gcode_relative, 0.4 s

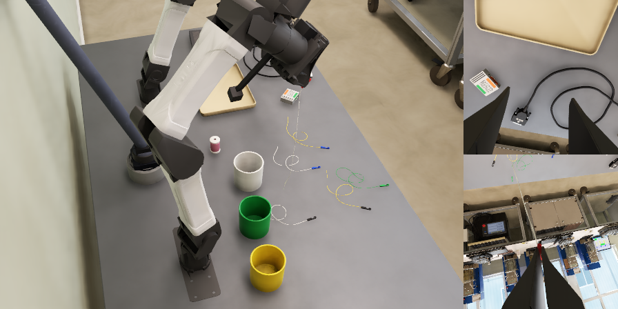R 315 -205 379, 70 23 -67, -23 97 9, 4. L 398 293 124, 3 -2 -100, -1 100 -2, 75. Camera -31 -917 977, 19 67 -72, 96 -27 0

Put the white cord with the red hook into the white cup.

T1 G91 G1 X-46.4 Y51.8 Z21.2 A9.7 B-1.0 C4.9 S0.0
